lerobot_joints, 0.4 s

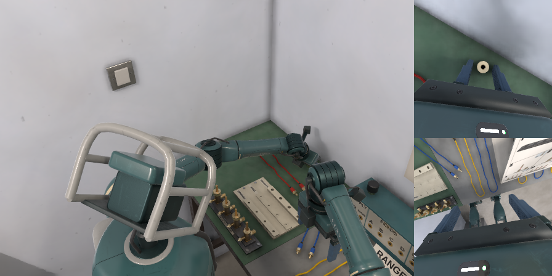R joints 99 22 -74 98 -78 108 -101, 413 -51 268, 0 0 -100, 0 -100 0, 110. L joints 70 32 -73 45 -130 55 -136, 711 382 21, 52 22 -82, 39 -92 0, 44. Torso joints 351. Base. Camera -5 -517 1096, 26 73 -64, 92 -39 -8
{"right_j1.pos": 99.4, "right_j2.pos": 21.8, "right_j3.pos": -74.0, "right_j4.pos": 97.8, "right_j5.pos": -78.2, "right_j6.pos": 107.8, "right_j7.pos": -100.9, "right_grip.pos": 100, "left_j1.pos": 69.9, "left_j2.pos": 32.0, "left_j3.pos": -72.8, "left_j4.pos": 45.1, "left_j5.pos": -129.6, "left_j6.pos": 55.1, "left_j7.pos": -136.4, "left_grip.pos": 40, "t1.pos": 351.1, "forward.pos": 0.0, "left.pos": 0.0, "turn_left.pos": 0.0}

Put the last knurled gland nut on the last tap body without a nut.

{"right_j1.pos": 99.4, "right_j2.pos": 21.8, "right_j3.pos": -74.0, "right_j4.pos": 97.8, "right_j5.pos": -78.2, "right_j6.pos": 107.8, "right_j7.pos": -100.9, "right_grip.pos": 100, "left_j1.pos": 69.6, "left_j2.pos": 32.0, "left_j3.pos": -72.8, "left_j4.pos": 44.9, "left_j5.pos": -129.8, "left_j6.pos": 54.1, "left_j7.pos": -136.2, "left_grip.pos": 40, "t1.pos": 351.1, "forward.pos": 0.0, "left.pos": 0.0, "turn_left.pos": 0.0}
